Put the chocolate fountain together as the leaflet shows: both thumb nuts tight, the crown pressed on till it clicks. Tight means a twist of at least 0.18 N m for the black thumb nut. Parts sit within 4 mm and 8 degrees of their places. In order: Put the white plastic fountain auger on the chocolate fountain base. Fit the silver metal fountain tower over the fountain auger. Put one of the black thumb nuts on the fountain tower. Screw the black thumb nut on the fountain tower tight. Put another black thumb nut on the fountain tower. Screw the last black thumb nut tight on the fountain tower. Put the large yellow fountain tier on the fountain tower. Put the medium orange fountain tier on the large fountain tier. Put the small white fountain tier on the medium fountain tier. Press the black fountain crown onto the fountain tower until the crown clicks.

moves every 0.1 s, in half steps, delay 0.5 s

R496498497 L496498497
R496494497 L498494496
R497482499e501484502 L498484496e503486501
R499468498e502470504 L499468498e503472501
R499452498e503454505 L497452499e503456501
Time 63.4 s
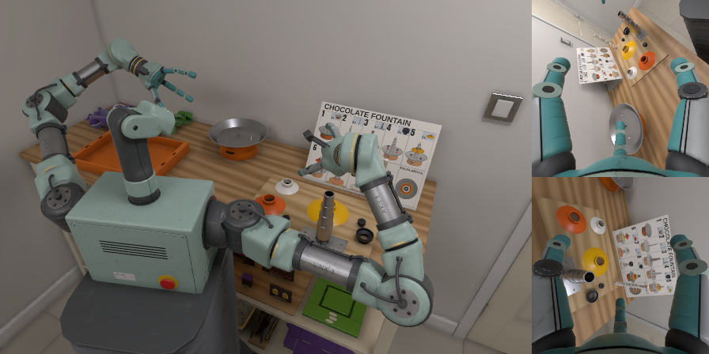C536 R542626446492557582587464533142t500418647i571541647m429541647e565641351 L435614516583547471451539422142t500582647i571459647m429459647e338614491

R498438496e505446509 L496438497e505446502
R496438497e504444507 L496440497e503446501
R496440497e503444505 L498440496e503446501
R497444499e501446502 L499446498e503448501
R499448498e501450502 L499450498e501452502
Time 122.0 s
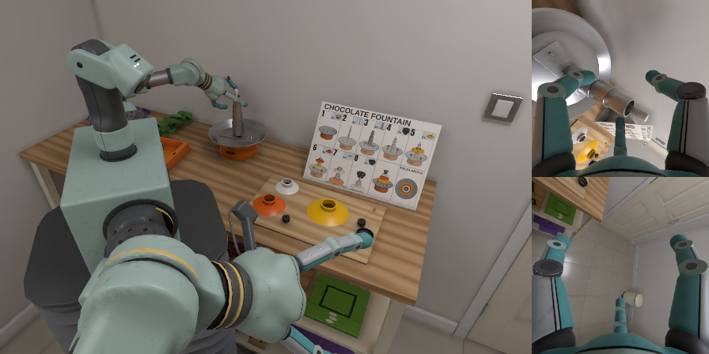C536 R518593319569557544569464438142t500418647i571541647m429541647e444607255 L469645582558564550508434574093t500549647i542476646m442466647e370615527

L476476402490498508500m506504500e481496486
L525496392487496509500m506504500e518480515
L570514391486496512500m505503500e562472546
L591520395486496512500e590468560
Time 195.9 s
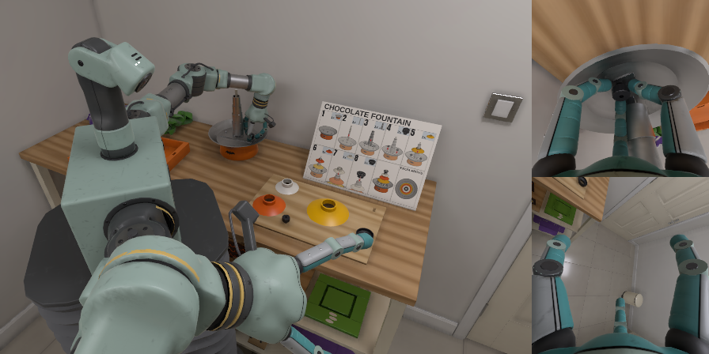C536 R518593319569557544569464438142t500418647i571541647m429541647e445608255 L486681572476597511466502406027t500521647i519489647m482489647e437609538

L496496497472616511500i481516487m518510489
L496496497482580508500t500481490i482517487m518510489
L495496498i483521486
L495496498497514504500i486523487
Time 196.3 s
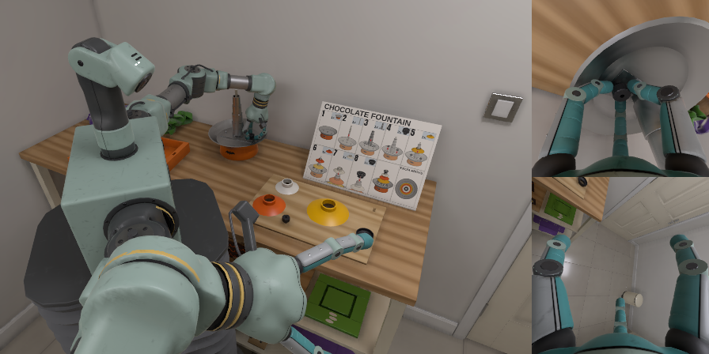C536 R518593319569557544569464438142t500418647i571541647m429541647e445608255 L486682573476597510418485445021t500519646i515489646m485492645e437611538

Lt500480490i487525487m518509490
hold
L495494498501498502500t500485492i487518489m513507493
L495494498503492501500t500495498i496506498m504502498
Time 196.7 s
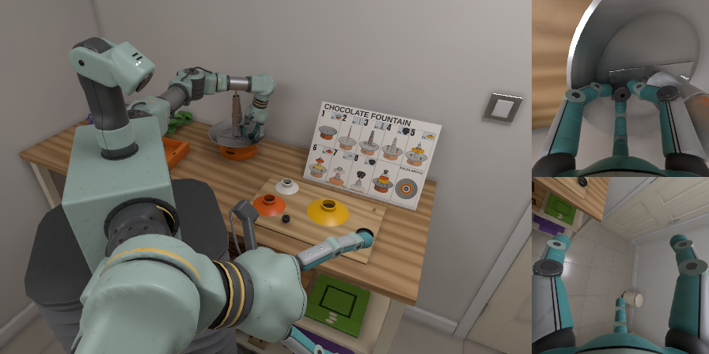C536 R518593319569557544569464438142t500418647i571541647m429541647e444608255 L487682573477597510403477497020t500519646i511485645m486493644e436613538

L495496498504478500500t500501500i501500500m499500500
L495496498513442495500t500502500i502499500m498499500e509490500
L496496497525404491500t500503500i503498500m497499500
L497496499532374487500t500503500
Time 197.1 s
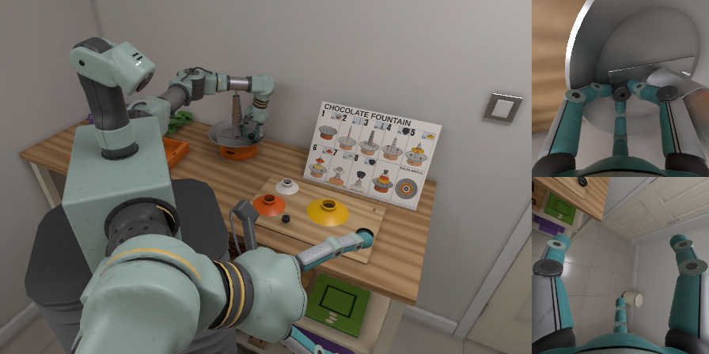C536 R518593319569557544569464438142t500418647i571541647m429541647e444608255 L487682573477597510403477498020t500520646i511485645m487493644e436613538

L499496498533366486500
L500496500531370485500
L499498498527384487500t500501500i502501500m499500501
L497498499520420491500i503502500m498499501
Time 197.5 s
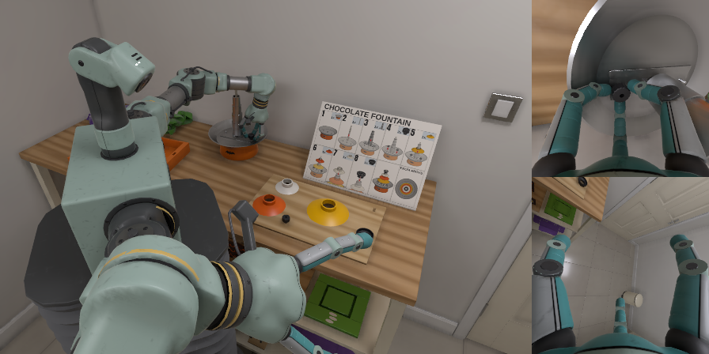C536 R518593319569557544569464438142t500418647i571541647m429541647e445608255 L486682573476597510407480470026t500522646i514483646m484490645e437611538

Li504502501
L497498499504488498500
hold
hold
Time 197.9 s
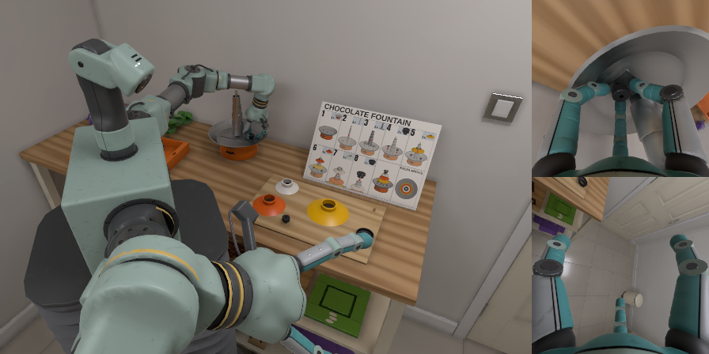C536 R518593319569557544569464438142t500418647i571541647m429541647e445608255 L486681573476597510453498412029t500524646i515483645m483490645e438610538

L499498498498508501500t500495500i500505501m502501501
L499498498494522501500
L499498498485558506500t500495500i499505501
L497500499476596511500t500501500i498504501m503502501e500506500
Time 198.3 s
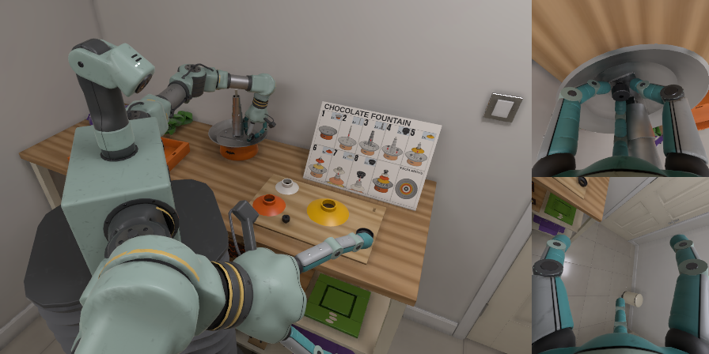C536 R518593319569557544569464438142t500418647i571541647m429541647e445608255 L486681573476597510470503405030t500524646i517485646m481489645e438609538

L496500500471624514500t500495498i496504498m505503498
L496500500467632516500t500487494i486510492m515508492
L496500500469630515500t500479490i480515485m523512485
L497498499473616513500t500482491i480515486m520511487
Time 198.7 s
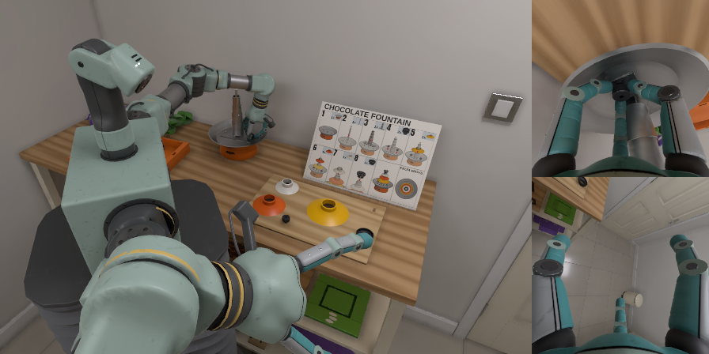C536 R518593319569557544569464438142t500418647i571541647m429541647e445608255 L486681572477597510458499409025t500521647i517489646m483490646e437610538

L496496500482580508500i482515487m519510489
L496496500t500483491i484518488m518508490
Li486521487
L495496498499502503500
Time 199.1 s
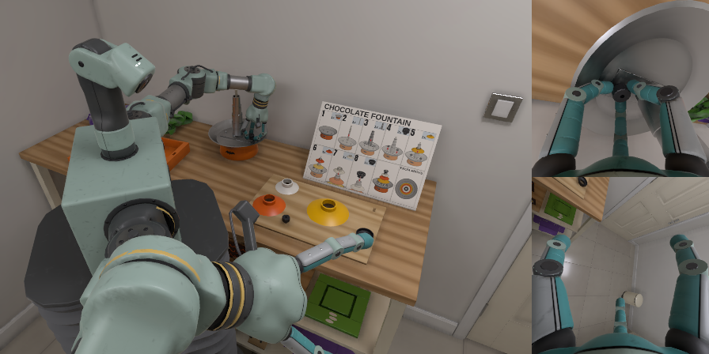C536 R518593319569557544569464438142t500418647i571541647m429541647e445608255 L486682572476597510409482463021t500519646i514488646m485492645e437611538

Lt500482491i486523487m515509491
hold
Lt500486493i487516490m512507494
L495496498503492501500t500495498i496506497m504502498
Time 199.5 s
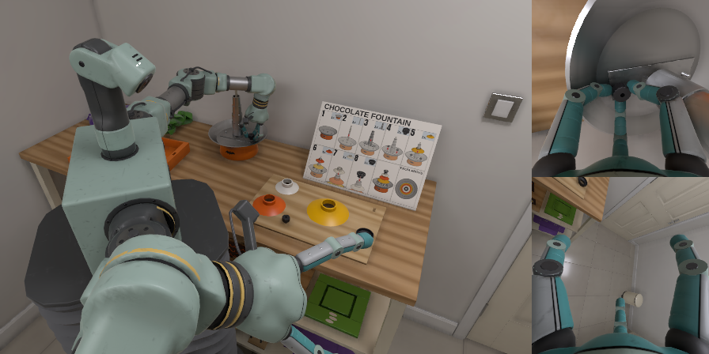C536 R518593319569557544569464438142t500418647i571541647m429541647e445608255 L487682573477597510403477498020t500519646i512485645m487492644e436612538

L495496498506480499500t500501500i501500500m500499500
L495496498516442496500t500502500i502499500m498499500
L496496497523404492500t500504500i503498500m497499500
L499498498530374488500m497500500e511484499
L499498498533366484500i502499500
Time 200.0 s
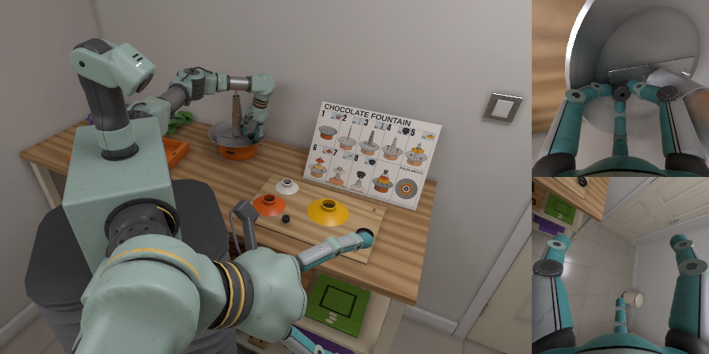C536 R518593319569557544569464438142t500418647i571541647m429541647e445608255 L487682573477597510403477498020t500520646i512485645m487492644e437612538

L499496498533370484500
L499496498529384486500t500501500i503502501m497499501
L497496499518420492500
Li502504500m497499501
